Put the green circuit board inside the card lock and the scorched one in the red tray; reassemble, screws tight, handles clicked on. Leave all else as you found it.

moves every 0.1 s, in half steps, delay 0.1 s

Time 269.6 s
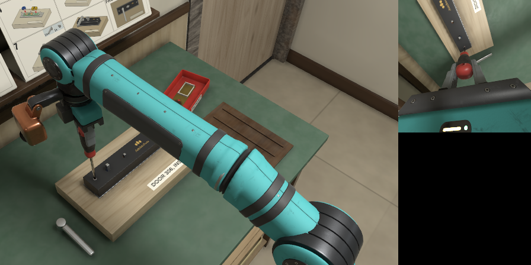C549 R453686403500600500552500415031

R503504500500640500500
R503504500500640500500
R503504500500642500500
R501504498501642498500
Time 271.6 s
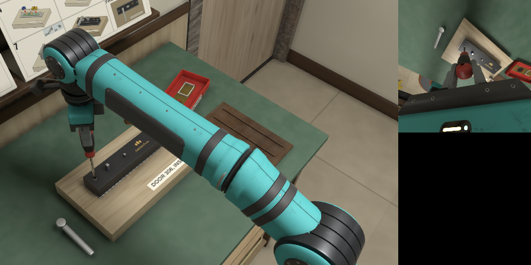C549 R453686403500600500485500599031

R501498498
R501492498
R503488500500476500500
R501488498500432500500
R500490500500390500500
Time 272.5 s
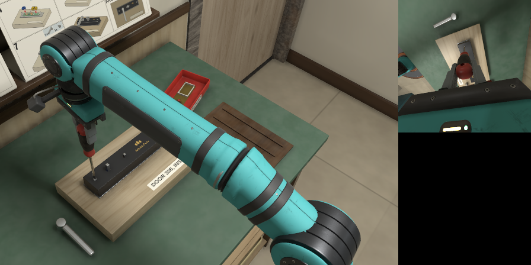C549 R453685403501600500423501563031

R500496500500360500500
R500498500500362500500
R498498499500362500500
R503496500499362502500
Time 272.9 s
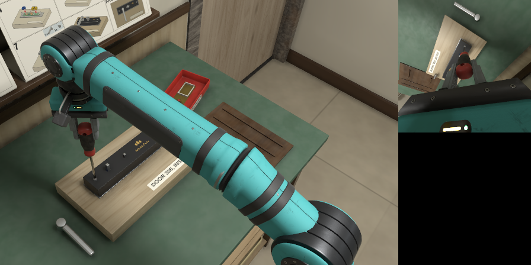C549 R453685403501600500401501485031

R504496501499360502500
R504496501499360502500
R502496497500360500500
R501496496500362500500
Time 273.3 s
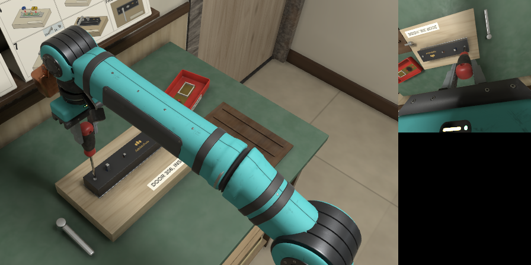C549 R453685403500600500444500417031

R504496498499362502500
R506498499499362502500
R506498502499362502500
R501498498500362500500
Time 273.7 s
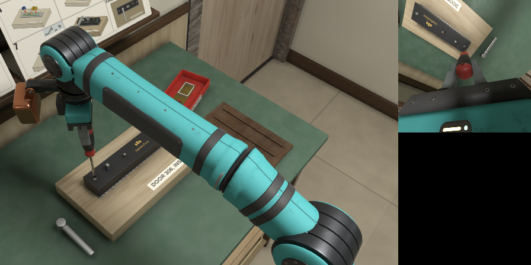C549 R453685403500600500524500403031

R503496500500362500500
R503496500500360500500
R506496499500360500500
R503498500500360500500
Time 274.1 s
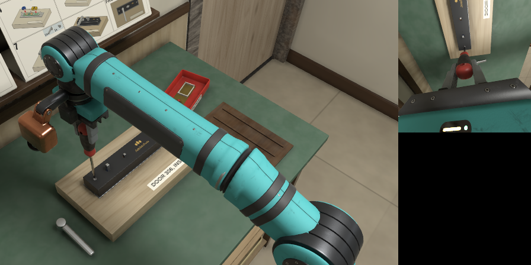C549 R453685403500600500588500452031

R503498500500362500500
R501502498501386498500
R501508498501430498500
R503510500500496500500
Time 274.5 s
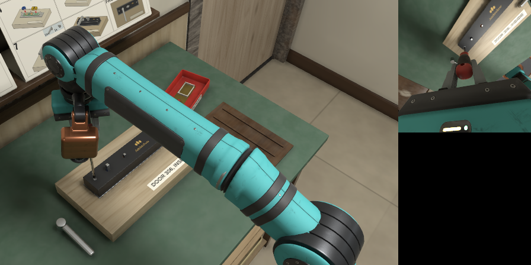C549 R453685403500600500596500530031

R503508500500562500500
R501506498500608500500
R501504498500632500500
R501504498500638500500
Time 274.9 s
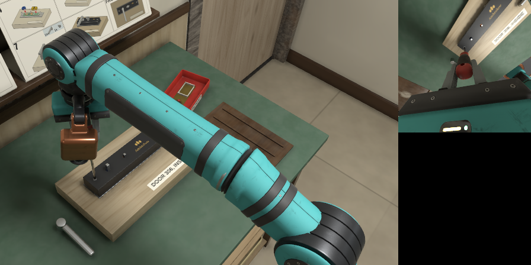C549 R453686403500600500599500511031

R503504500499640502500
R501504498500642500500
R501504498500642500500
R501504498500642500500
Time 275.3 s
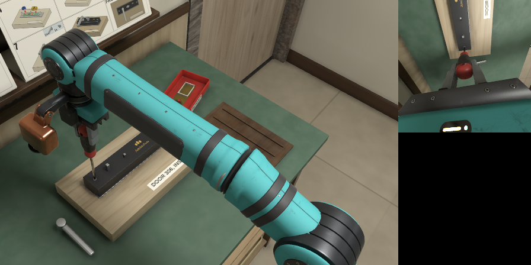C549 R453686403500600500576500435031

R504504501499640502500
R504504501499640502500
R500504500500640500500
R500504503498642499500
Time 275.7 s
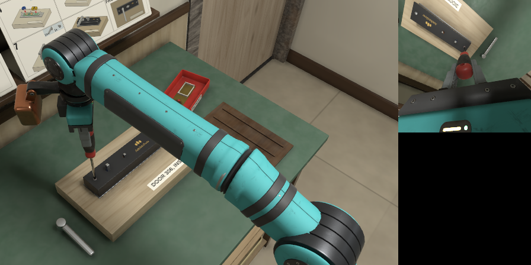C549 R453686403499600500503500400031

R500504503498642499500
R502504501500642500500
R501504498501640498500
R501504498501640498500
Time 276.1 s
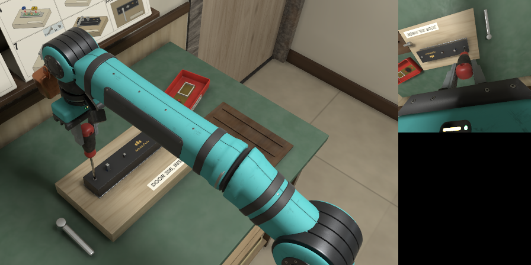C549 R453686403500600499428499431031

R503504500500640500500
R503504500500642500500
R503504500500642500500
R504504498500642500500
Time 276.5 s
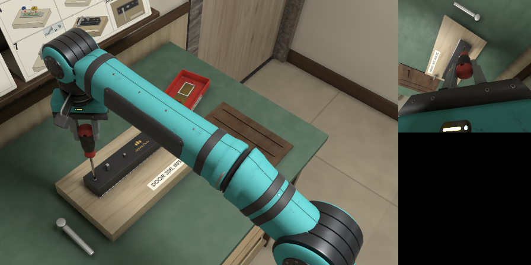C549 R453686403500600500400500506031

R504502498500640500500
R504502498500640500500
R502502501498640499500
R502502501498616499500
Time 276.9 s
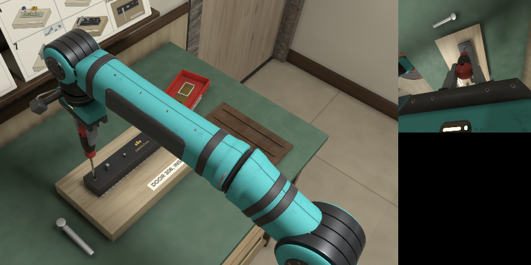C549 R453686403499600500437499578031

R502502501498572499500
R503502500500532500500
hold
hold
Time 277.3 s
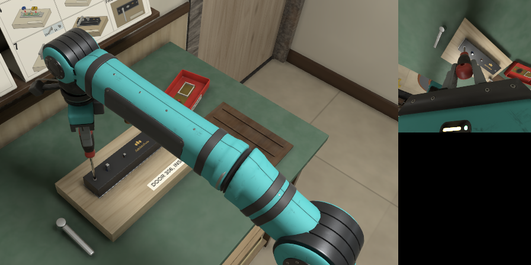C549 R453686403500600500483500599031

hold
R503496500
R500490497501494498500
R500488497501456498500
R502488501500410500500
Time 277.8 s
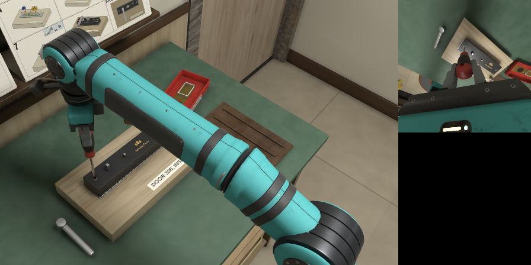C549 R453686403500600500484500599031

R501492498500376500500
R503496502499364502500
R502496497502362501500
R504496501500362503500
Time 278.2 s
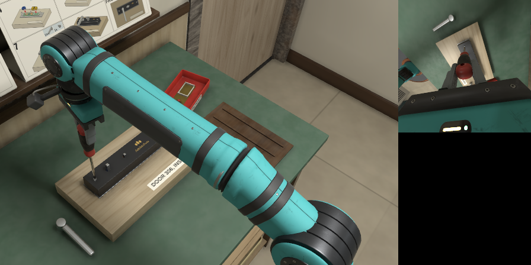C549 R453685403501600499429501571031

R502496497502362501500
R500496500500362500500
R498498499500362500500
R502498501499360502500
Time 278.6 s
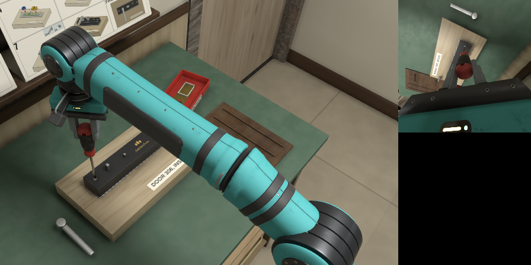C549 R453685403501600500400501496031

R503496500499360502500
R506496499499360502500
R502496497500362500500
R502498497500362500500
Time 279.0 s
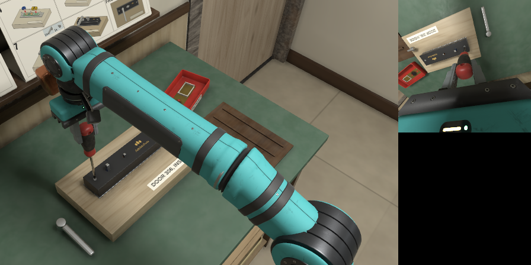C549 R453685403500600500436500423031

R503496500499362502500
R504496501499362502500
R504496501499362502500
R502498497500362500500
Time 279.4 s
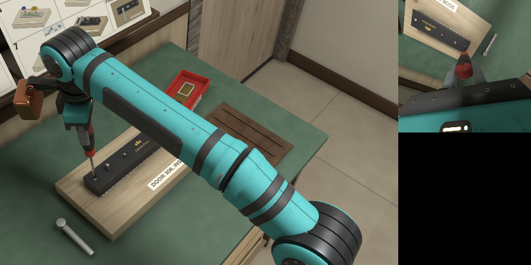C549 R453685403500600500513500401031

R502498497500360500500
R504498498500360500500
R504496501500360500500
R504496501500362500500
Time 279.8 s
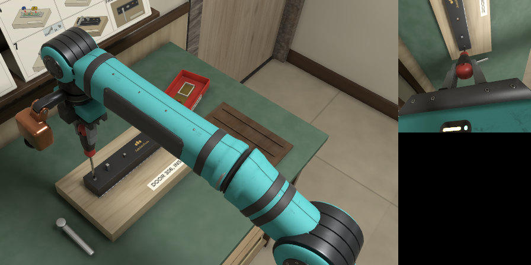C549 R453685403500600500582500443031

R504496501500362500500
R503498500500370500500
R501506498501408498500
R501512498501458498500
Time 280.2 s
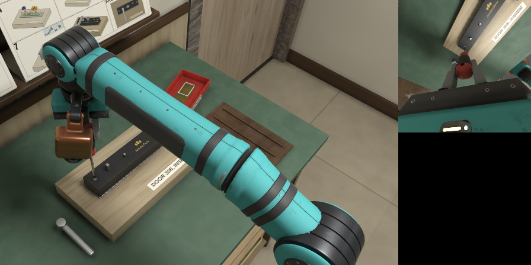C549 R453685403499600500598501521031

R500512497501526498500
R501506498500580500500
R499506502498612499500
R503506500499624502500
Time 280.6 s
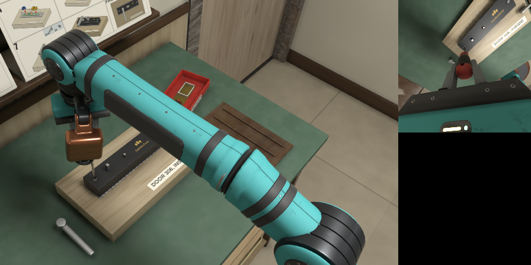C549 R453686402500600501597500522031

R504506501499628502500
R502506501500630500500
R500506500500630500500
R501504498500628500500
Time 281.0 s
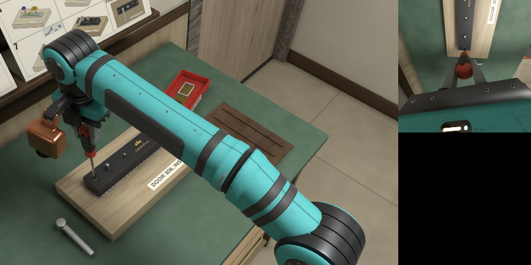C549 R453686403500600500587500451031

R502504497502628501500
R502504501500628500500
R500504500500630500500
R500504500500630500500
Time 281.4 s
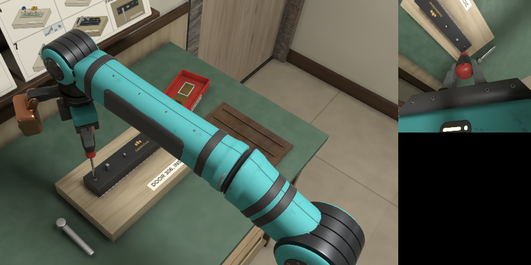C549 R453686403500600500529500404031

R504504498502630501500
R502504501500630500500
R502504501500630500500
R503504500500624500500
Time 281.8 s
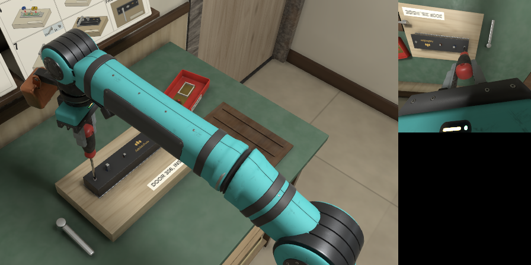C549 R453686403500600500456500410031

R503504500500588500500
R503504500500550500500
hold
hold
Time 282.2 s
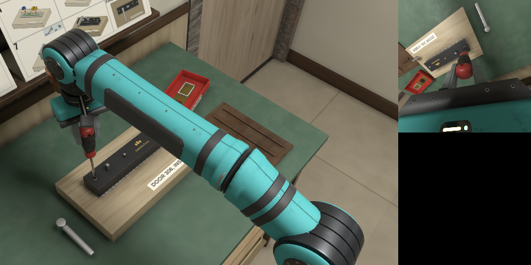C549 R453686403500600500416500446031

hold
hold
R503504500500538500500
R503504500500570500500
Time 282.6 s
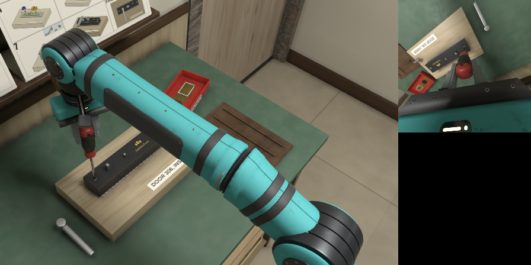C549 R453686403500600500414500448031

R503504500500596500500
R503504500500598500500
R504504498500574500500
hold
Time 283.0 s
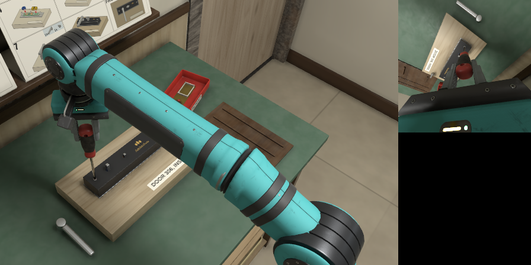C549 R453686403500600500400500494032

hold
R500504500498510499500
hold
hold
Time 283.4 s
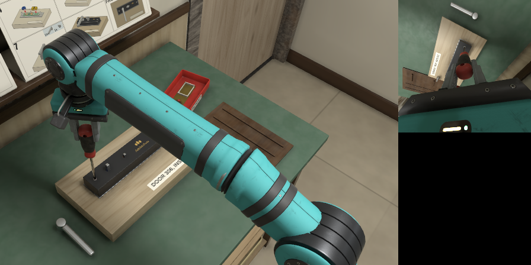C549 R453686403500600500400500504032

hold
R501504498500496500500
R501500498500486500500
R501484498500486500500
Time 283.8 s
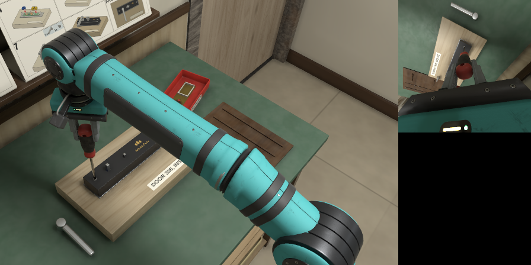C549 R453686403500600500400500503032

R504464501500488500500
R515440506502492501500
R532430518503492502500
R558450536506488502500
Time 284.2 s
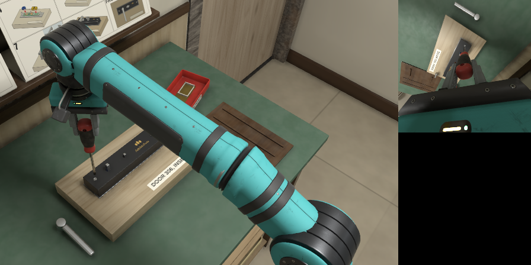C549 R454681404500600500400500495032

R580480553510484503500
R600506567513478502500
R606518569516476502500
R610522574516476502500
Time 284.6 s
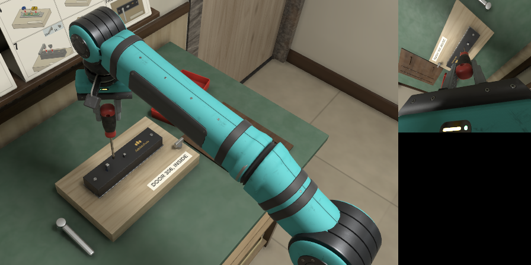C549 R467677413498600506401499485032

R608524575516476502500
R613526576517474504500
R612526573517474504500
R614524574515474506500
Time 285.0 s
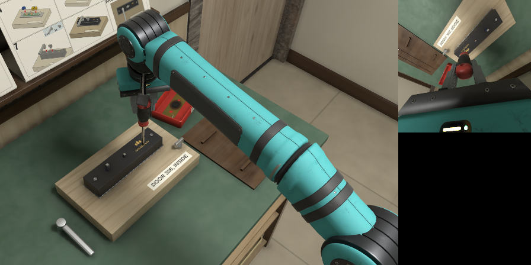C549 R486682425495599514405500470032

R612524573515476506500
R610526574515476506500
R610526574515476506500
R610524574515474506500
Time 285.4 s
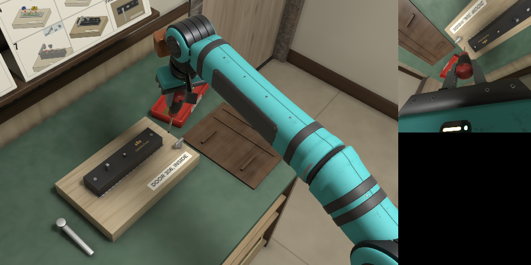C549 R505687438489597521410499456032

R611526575514474508500
R611524572514476508500
R611524572513476509500
R608524572511476508500
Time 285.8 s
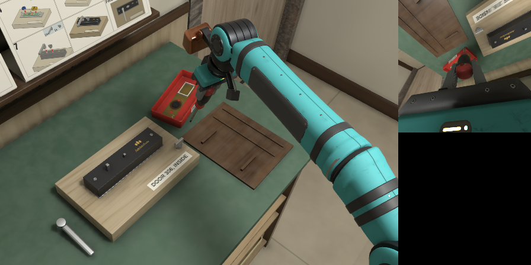C549 R524692450481594527418499443032

R608524572511476508500
R608524570513476509500
R606526569513476509500
R596538562511478508500
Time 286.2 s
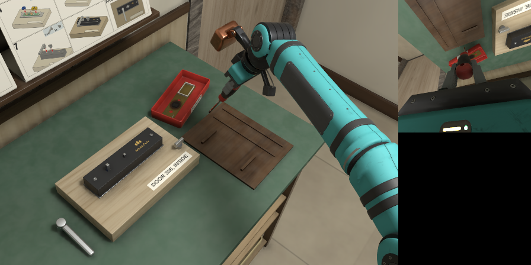C549 R542696463471591530427499431032

R578550553508482506500
R550556533505488503500
R528552515503494502500
R512534501
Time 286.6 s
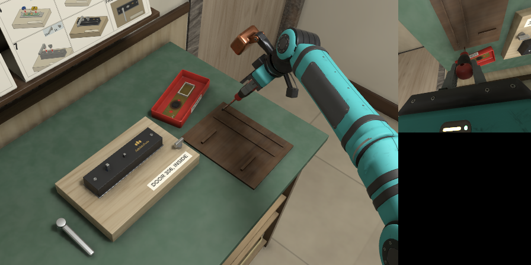C549 R555705472465589530435500424032

hold
hold
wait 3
R497496498
hold
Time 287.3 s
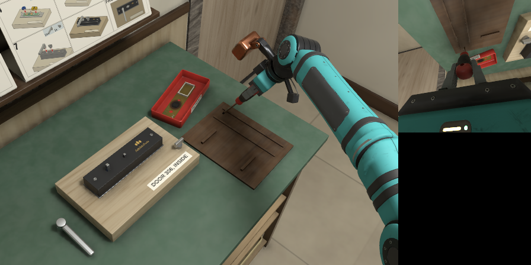C549 R556709472465588531435500424032

hold
hold
hold
R505500493500500500505
R511504488
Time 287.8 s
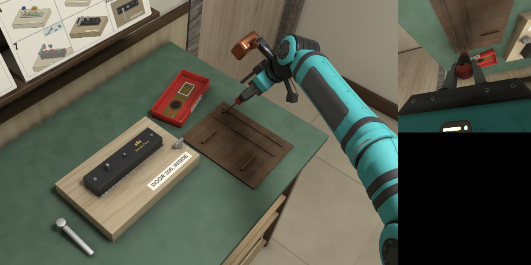C549 R555709472465588531435500424032

R522514479
R533522472
R541536463
R548548461
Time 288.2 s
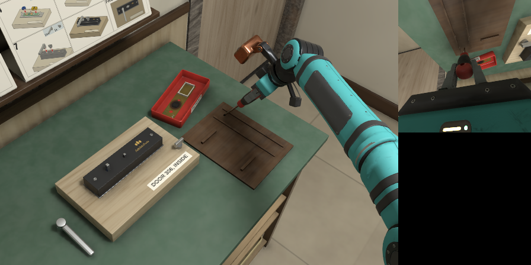C549 R558711469464588531435500424032

R547558458
R546566459
R542574461
R539578466
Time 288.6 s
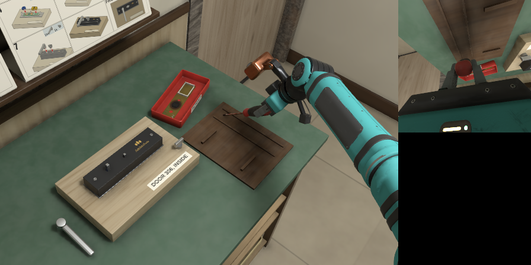C549 R566720463464588531435500424032

R531580471
R527578475
R520572480
R515560486
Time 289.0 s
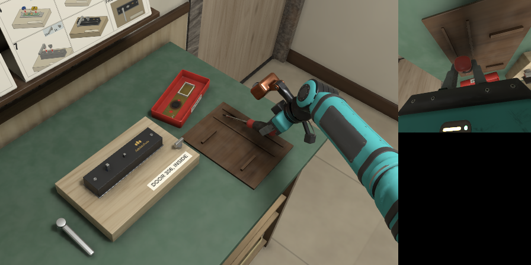C549 R572734458464588531435500424032

R510546490
R505530493
R503516495
hold
